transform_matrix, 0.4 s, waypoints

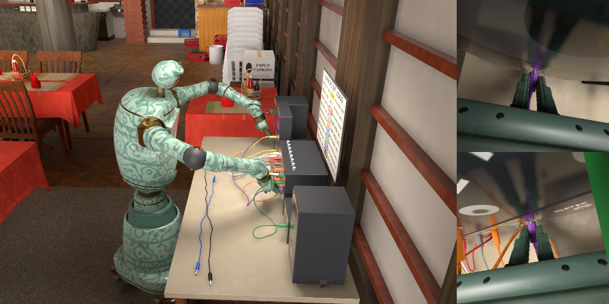R 665 -250 62, 48 43 -77, 0 -87 -49, 13. L 668 354 68, 49 0 -87, 0 -100 0, 13. Base. Camera 504 -1851 1013, -4 90 -43, 100 4 0
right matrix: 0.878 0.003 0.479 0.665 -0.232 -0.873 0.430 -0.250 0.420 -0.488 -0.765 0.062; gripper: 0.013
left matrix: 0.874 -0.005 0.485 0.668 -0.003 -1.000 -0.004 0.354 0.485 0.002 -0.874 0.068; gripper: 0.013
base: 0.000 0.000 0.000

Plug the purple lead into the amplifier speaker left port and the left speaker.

right matrix: 0.871 0.008 0.491 0.676 -0.235 -0.872 0.430 -0.250 0.432 -0.490 -0.757 0.061; gripper: 0.000
left matrix: 0.868 -0.004 0.496 0.680 -0.004 -1.000 -0.003 0.354 0.496 0.001 -0.868 0.068; gripper: 0.000
